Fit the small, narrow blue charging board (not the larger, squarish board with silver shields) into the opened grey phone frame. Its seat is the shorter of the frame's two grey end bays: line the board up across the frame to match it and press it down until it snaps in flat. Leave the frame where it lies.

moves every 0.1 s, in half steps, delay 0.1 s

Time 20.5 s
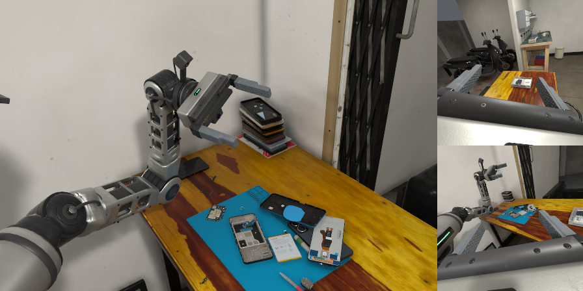C531 R478602284526507596596505473110e428660233 L509576399580507440443541429110e452642443

hold
R500496500 L500496500
R500484500e500484500 L500484500e500484500
R500470500e498468501 L500468500e500470500
R500458500e500458500 L498456501e500458500
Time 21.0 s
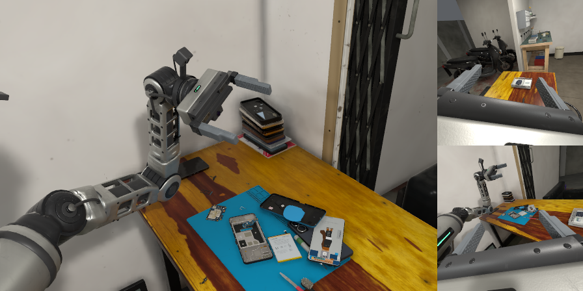C531 R478600284526507596596506473110e428659233 L509575399580507440443541429110e452640444

R500450500e504452499 L500450500e499448506
R500450500e505452496 L500450500e499448506
R500458500e502458499 L500458500e501458502
R500462500e500462500 L500464500e500464500
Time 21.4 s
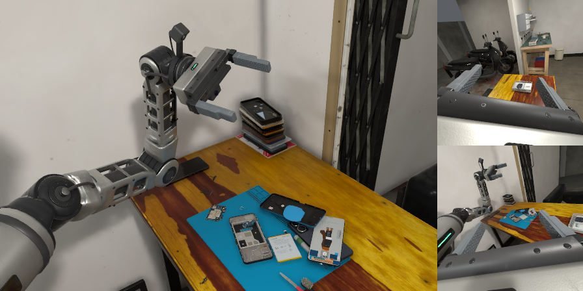C531 R478588284526507596596505473110e429649233 L509563399580507440443542429110e451630444

R500464500e498464501 L500464500e499464498
R500460500e498460501 L500460500e500460500
R500460500e498460501 L502460499e502460499
R500462500e498462501 L500462500e500462497
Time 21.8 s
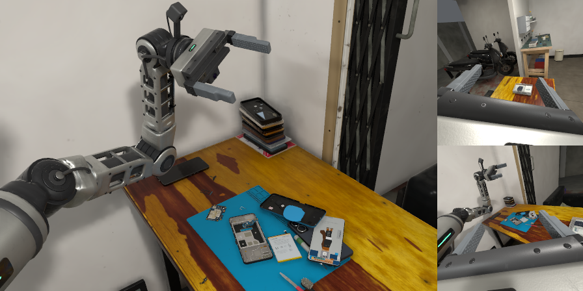C531 R478579284526507596596505473110e429640233 L509554399580507440443541429110e451621444

R500470500e494466502 L500470500e501472494
R500482500e494478502 L500484500e501484494
hold
hold
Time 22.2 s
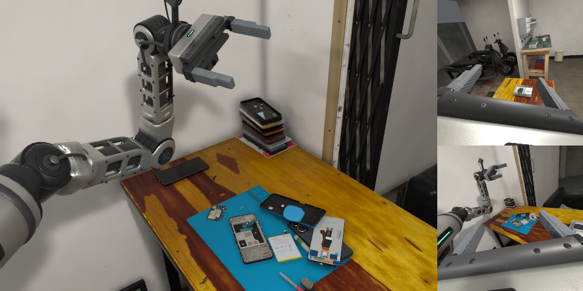C531 R478574284526507596596505473110e428633233 L509549399580507441443541429110e451615443

L500498500
hold
hold
L499528508497492505460
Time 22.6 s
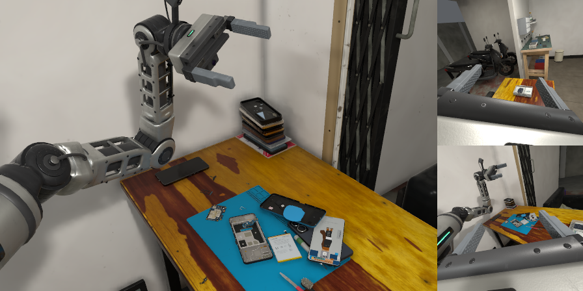C531 R478574284526507596596505473110e428633233 L509549399580507440443541429110e451615443

L497560518495484509460
L496584527493478513460
L496594529493474516460
L493598529491472518460
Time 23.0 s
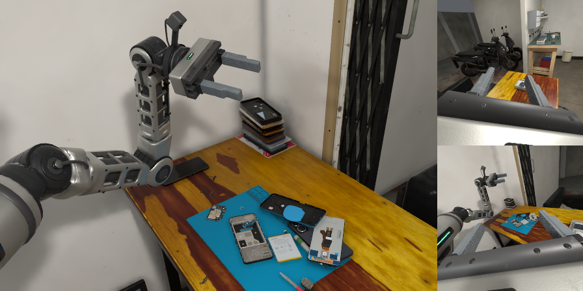C531 R478574284526507596596505473110e428633233 L508563403586511451450534420046e449625439

L493598529491474518487
L494598531491474518500
L494600531491472518500e452566451
L494600531493472516500
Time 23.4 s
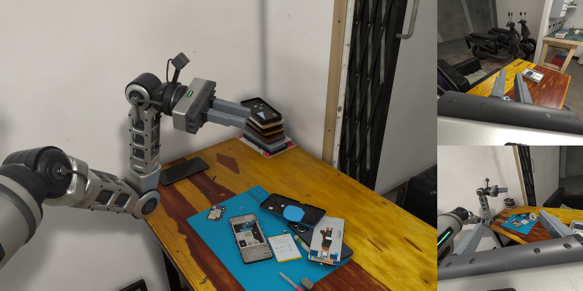C531 R478574284526507596596505473110e428633233 L507585410593520469465522409018e439642431

L494598531493474516500
L492598532491474518500
L491600530491474518500
L491600530491474518500
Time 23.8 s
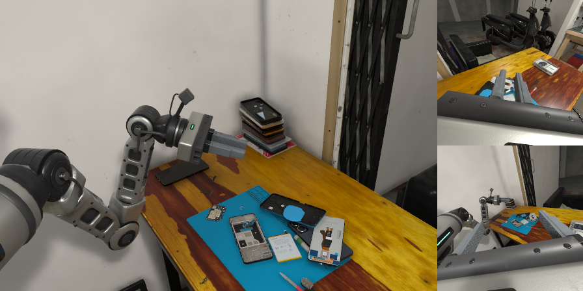C531 R478574284526507596596505473110e428633233 L505607417594530486482513402018e426655419

L492598532491474518500
L492598532493472516500e451522437
L492600532493472516500e457518435
L492600532491474518500e463512442
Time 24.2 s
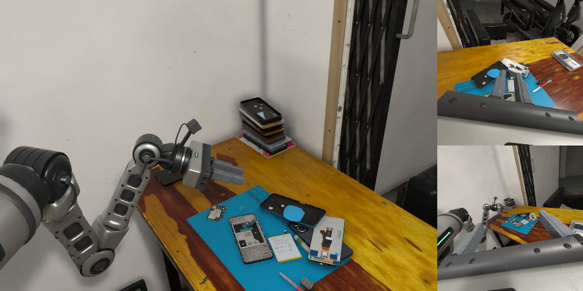C531 R478574284526507596596505473110e428633233 L503629424591542503501505400018e413661406

L491600533491474518500
L491598533491472518500
L492596532493474516500
L494582528493478513500
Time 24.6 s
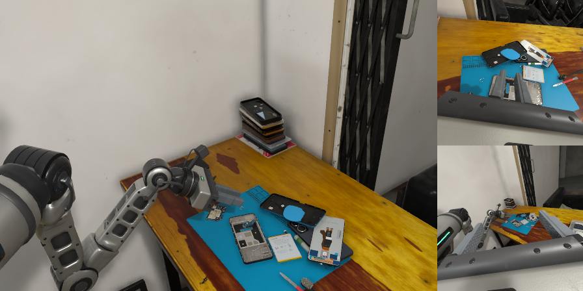C531 R478574284526507596596505473110e428633233 L502651431582554518521500402018e406663394

L496562524493482511500
L499532511
L500508503
hold
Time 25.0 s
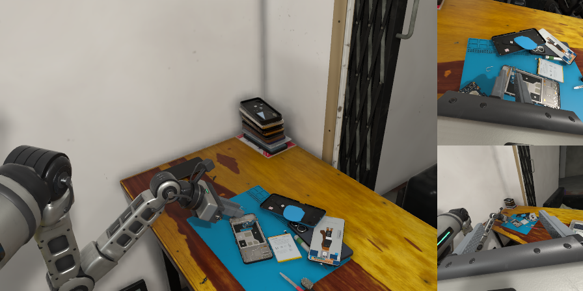C531 R478574284526507596596505473110e428633233 L501662435577560524531498405018e405664389

hold
L510504500
L523508499
L530512499e514500514
L530514499e483492565
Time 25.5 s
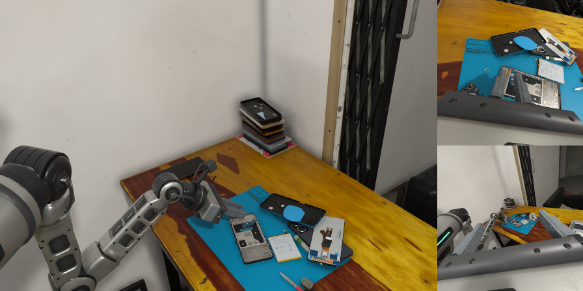C531 R478574284526507596596505473110e428633233 L503663435577560524531498405018e407664389

L521518501e466486582
L511520501e474486557
L504516499e490496513
L500512497e505504481
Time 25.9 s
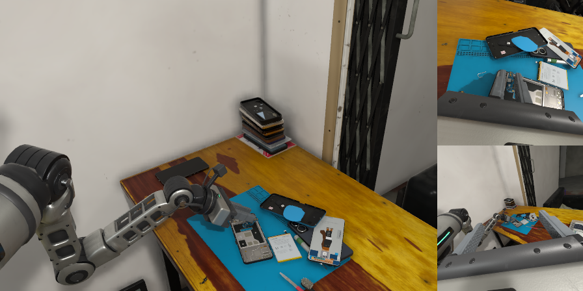C531 R478574284526507596596505473110e428633233 L508667435576560524531498405018e403662402

L500508497e507506477
L502506499500502500496e504504486
L501504502e504502492
L498504501500500500496
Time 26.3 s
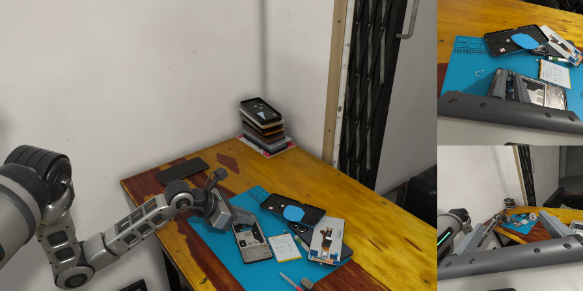C531 R478574284526507596596505473110e428633233 L509669435577560523531498405014e404663398

L500504500
L500504500498500501497
hold
L500504500500500503497
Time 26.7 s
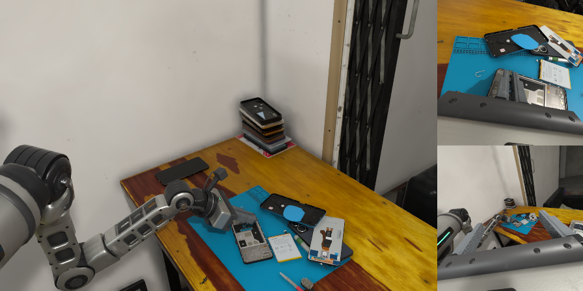C531 R478574284526507596596505473110e428633233 L509669435577559523530498405006e404663397

hold
L500504500500500500500
L500504500500500500506
hold
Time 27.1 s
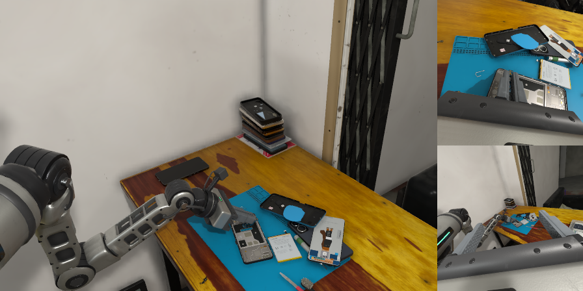C531 R478574284526507596596505473110e428633233 L509669435577559523530498405005e404663398

hold
L498498501501502504500
L497490503501506507500
L494482508502508509500
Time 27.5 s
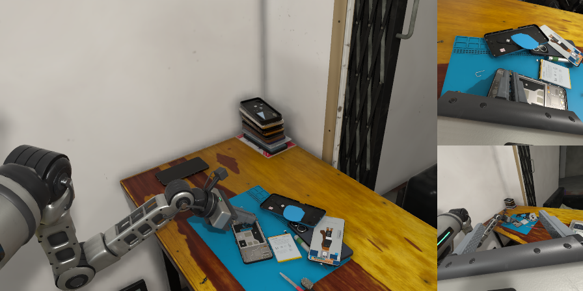C531 R478574284526507596596505473110e428633233 L508669435576560523530499405006e404663398

L489484514503508510500
L485494517502508512500
L485502517502510512500
L490508513502508509500
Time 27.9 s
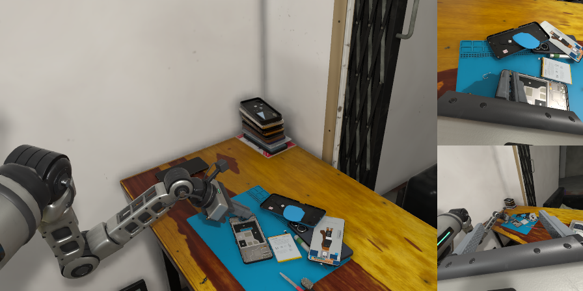C531 R478574284526507596596505473110e428633233 L506666438573566520524502403006e405661405

L495512509502506506500
hold
L498502501
hold
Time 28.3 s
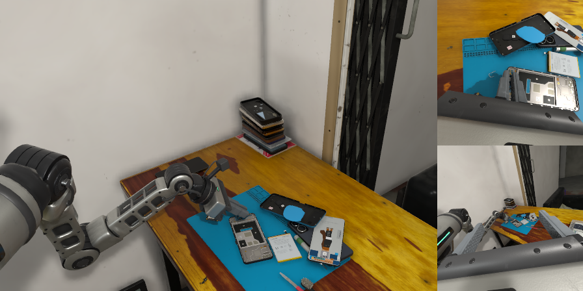C531 R478574284526507596596505473110e428633233 L505668440570569517519505402006e404660409

hold
L500504500
L499506498
L499506498
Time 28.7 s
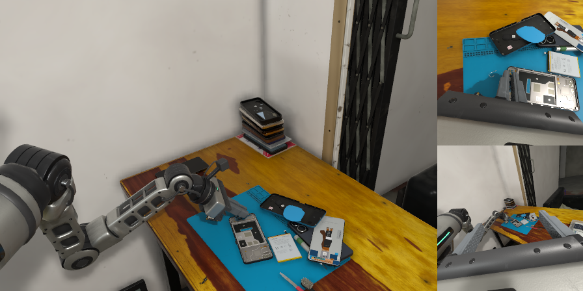C531 R478574284526507596596505473110e428633233 L505668440570569517519505402006e403660409

L500504500
L500504500
L500504500500500500510
L500504500500500500507
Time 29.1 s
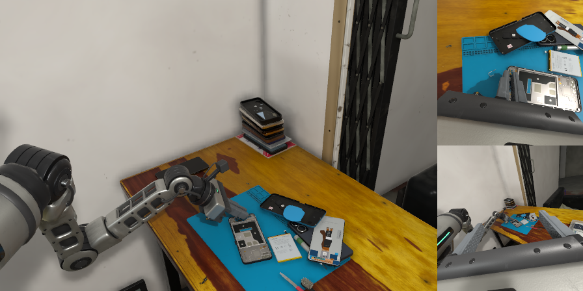C531 R478574284526507596596505473110e428633233 L504669440571569517519505402006e403660409

L500504500
hold
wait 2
L500498500
L498496501
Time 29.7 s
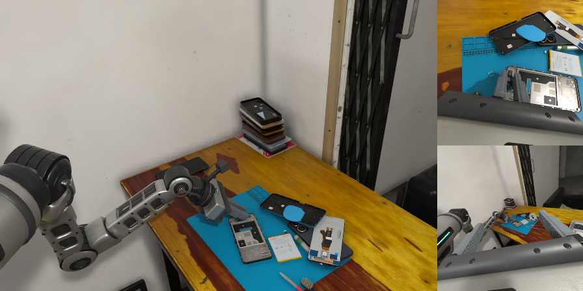C531 R478574284526507596596505473110e428633233 L504669440571568517519505402013e403660408

L499494508
L497498513
L498504510
L498510504
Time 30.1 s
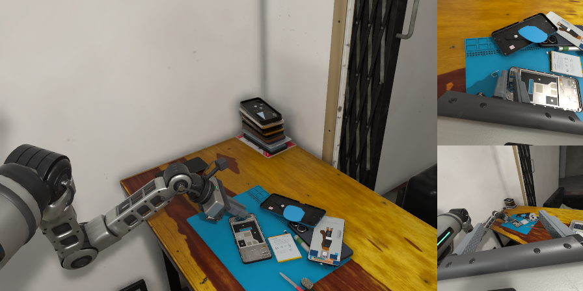C531 R478574284526507596596505473110e428633233 L504669441571569517519505402013e403659409

L498512501
L497518500
L497524500
L496530501
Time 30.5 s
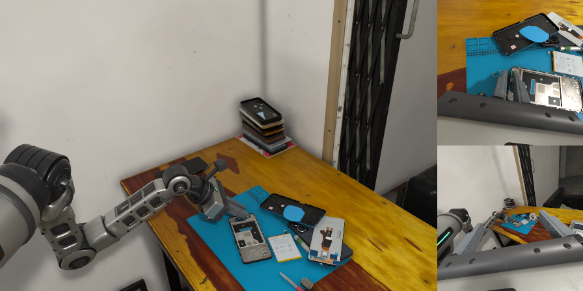C531 R478574284526507596596505473110e428633233 L504670442572567518519505402013e402659409

L496530501
hold
hold
L494536499
L494540499
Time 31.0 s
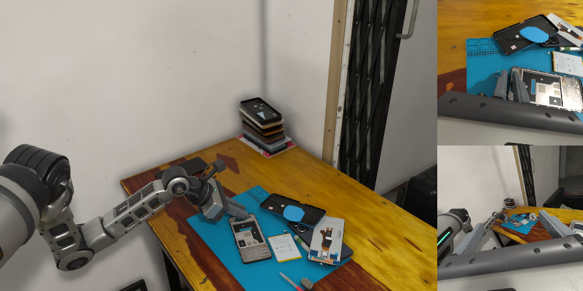C531 R478574284526507596596505473110e428633233 L504670442573566518519505402013e401659409

hold
hold
L497520500
L499500498
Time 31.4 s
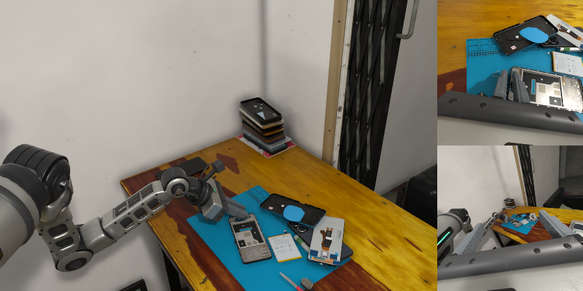C531 R478574284526507596596505473110e428633233 L504670442574565518519505402012e400659408

L496476498
L492452496
L478438495
L462438492500500503527
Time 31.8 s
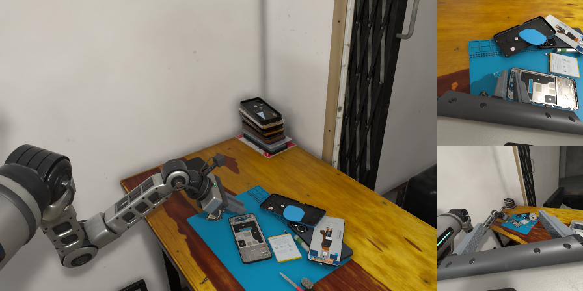C531 R478574284526507596596505473110e428633233 L503664441571568517519504402013e403659411

L451442488
L445450486500500500500e475496497
L449464488
L460476489
